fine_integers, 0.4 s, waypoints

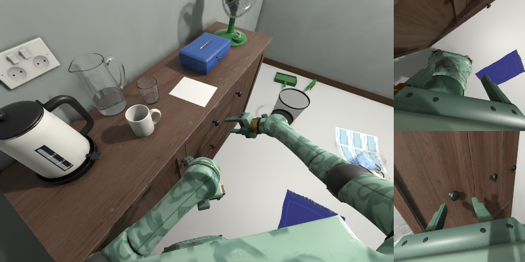R 593 -257 114, 57 58 -58, -41 -42 -81, 59. L 281 -49 165, 0 0 -100, 0 -100 0, 110. Camera 155 -14 741, 57 -11 -82, -19 -98 0
59271,-25674,11379,-20637,8417,-4348,5862,28066,-4888,16481,-31408,-7,10,11000

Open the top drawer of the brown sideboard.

63785,-21264,8420,-20585,8461,-4486,4692,28061,-4891,16479,-31413,-7,9,11000
